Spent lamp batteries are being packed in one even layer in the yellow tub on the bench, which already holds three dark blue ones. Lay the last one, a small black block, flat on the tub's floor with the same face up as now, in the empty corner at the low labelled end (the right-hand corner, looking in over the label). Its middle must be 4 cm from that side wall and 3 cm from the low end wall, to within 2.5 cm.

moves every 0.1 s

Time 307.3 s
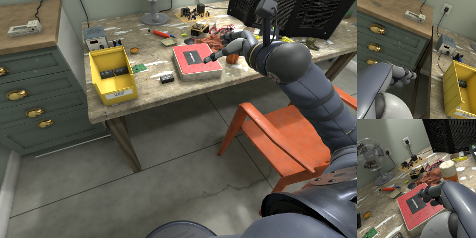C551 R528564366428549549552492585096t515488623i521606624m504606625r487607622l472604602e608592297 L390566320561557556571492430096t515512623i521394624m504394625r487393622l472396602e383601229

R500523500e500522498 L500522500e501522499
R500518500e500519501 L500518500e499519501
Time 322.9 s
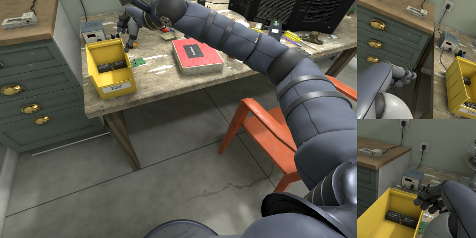C551 R457566387441581508467467588068t515505624i521588625m505588625r488589622l472589609e566560336 L390565321561557556571492430096t515512623i521394624m504394625r487393622l472396602e382602229

hold
hold
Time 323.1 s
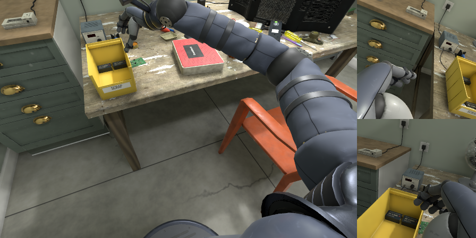C551 R457566387441581508467467588068t515505624i521588625m505588625r488589622l472589609e566560336 L390565321561557556571492430096t515512623i521394624m504394625r487393622l472396602e382602229

done
